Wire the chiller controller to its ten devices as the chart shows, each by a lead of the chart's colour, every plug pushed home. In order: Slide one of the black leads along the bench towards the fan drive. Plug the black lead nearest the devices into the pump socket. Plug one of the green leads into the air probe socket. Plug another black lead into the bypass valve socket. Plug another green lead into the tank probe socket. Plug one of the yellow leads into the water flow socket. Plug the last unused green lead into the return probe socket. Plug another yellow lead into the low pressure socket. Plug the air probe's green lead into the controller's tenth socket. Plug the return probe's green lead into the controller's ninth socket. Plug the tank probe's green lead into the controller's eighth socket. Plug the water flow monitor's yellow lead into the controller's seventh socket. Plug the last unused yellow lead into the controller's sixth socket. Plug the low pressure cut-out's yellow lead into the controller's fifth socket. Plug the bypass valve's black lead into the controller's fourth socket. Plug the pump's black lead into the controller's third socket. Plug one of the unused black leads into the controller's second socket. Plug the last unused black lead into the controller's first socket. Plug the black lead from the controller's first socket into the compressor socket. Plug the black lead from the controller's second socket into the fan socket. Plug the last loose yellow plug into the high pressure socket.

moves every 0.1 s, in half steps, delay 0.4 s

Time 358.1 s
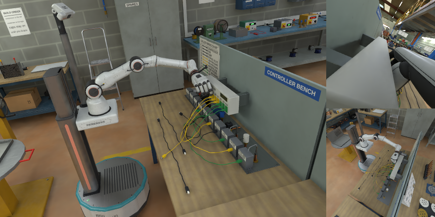C528 R570685614529591469513464408002t521551654i528585657m509564589r486562579l469560572e444618639

R478470506496498501500
R471470507490498501500
R466474506482494497500t501499500m500499505r500498503l501498503
R464484505475488495500t502498501i498500500m500499508r500496505l500498505
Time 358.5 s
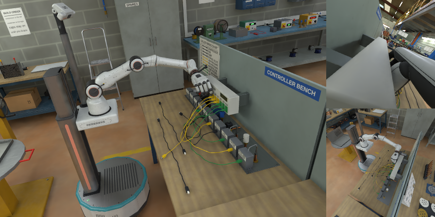C528 R569684615529591469513464408004t521550654i528586657m509564589r486562579l469560572e443617639

R463490506471484494500t502498501m500499508r500497510l501497508
R463492503471482494500m499500509r500500506
R460492503472478492500t501499500i499500500m499500508r500499504l500500504
R459492499474474491500m500500506r500500503l500500502
